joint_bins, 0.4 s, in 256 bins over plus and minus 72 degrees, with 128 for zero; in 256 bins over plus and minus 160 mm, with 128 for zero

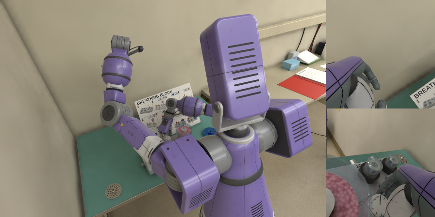R joints 69 10 -64 60 90 -83 -77, 447 39 85, -1 -2 -100, -48 88 -1, 37, tips 14 20 124, 24 73 125, 5 72 124, -10 43 56. L joints 105 24 -46 66 51 -101 26, 598 175 485, 0 0 -100, -100 1 0, 12, tips 17 -28 106, 17 -66 108, 6 -43 74, -10 -41 66. Torso joints 530. Base. Camera -256 347 910, 73 -31 -61, -43 -90 -7

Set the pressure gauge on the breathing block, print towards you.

128 128 128 128 128 128 128 96 124 97 139 129 145 133 128 142 133 128 128 128 128 128 128 128 128 128 128 33 128 128 128 128 128 128 128 128 128 128 128 128 128 128 128 128
